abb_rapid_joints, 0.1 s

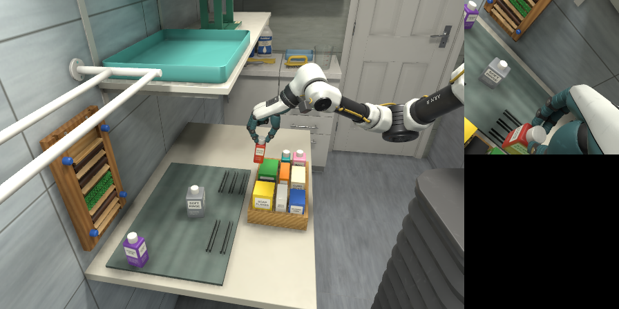R joints 6 43 121 28 -79 19, 467 -389 229, 11 -11 -99, 99 -1 11, 16, tips 15 31 124, 23 62 125, 6 61 125, -10 43 56, -22 42 51. Torso joints 437. Base. Camera 490 442 696, 7 -84 -54, -100 -7 -2
MoveAbsJ [5.7,43.1,121.0,28.2,-79.0,18.9], vmax, fine, tool0;
g_MoveTo 15.8;
Set_thumb [15.5,30.8,124.2];
Set_index [23.4,62.4,125.2];
Set_middle [5.6,60.8,124.8];
Set_ring [-9.9,43.0,55.8];
Set_little [-21.8,42.1,50.8];
Set_torso [436.9];
Set_base [0.0,0.0,0.0];

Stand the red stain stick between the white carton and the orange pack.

MoveAbsJ [4.1,42.4,123.1,25.9,-79.7,20.5], vmax, fine, tool0;
g_MoveTo 1.0;
Set_thumb [16.5,47.5,119.1];
Set_index [22.3,55.8,123.1];
Set_middle [5.4,51.3,120.3];
Set_ring [-10.3,42.6,55.8];
Set_little [-21.4,41.9,51.0];
